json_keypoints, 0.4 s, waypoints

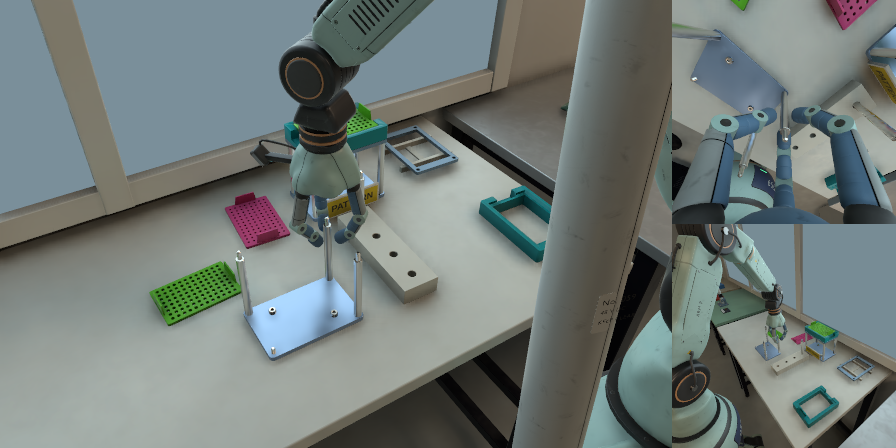R 322 299 103, 1 -1 -100, 47 -88 1, 21, tips 0 -18 146, 16 9 146, -16 9 146. Base. Camera -291 432 634, 75 -18 -64, -25 -97 -2
{"arm": {"points": [321.5, 299.5, 223.2, 312.7, 316.8, 103.0, 332.2, 280.7, 103.4], "thumb": [0.0, -18.3, 146.0], "index": [16.2, 9.4, 146.0], "middle": [-16.1, 9.2, 146.2]}, "base": [0.0, 0.0, 0.000]}

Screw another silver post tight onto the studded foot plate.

{"arm": {"points": [321.6, 300.1, 222.9, 302.0, 302.2, 102.7, 343.3, 296.3, 103.1], "thumb": [0.0, -18.6, 146.0], "index": [16.8, 9.6, 146.0], "middle": [-15.9, 9.1, 145.7]}, "base": [0.0, -0.1, 0.000]}
